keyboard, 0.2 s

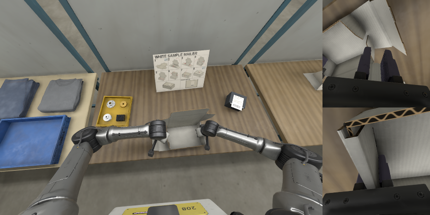R 283 784 142, 0 100 0, -99 0 -13, 13. L -8 645 101, 3 100 0, -84 3 54, 22. Base. Head -4 66. Camera 814, 0 91 41, 100 0 0

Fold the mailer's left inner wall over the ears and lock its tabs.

L> a35 f13 s5 k1 q17 l3 x22
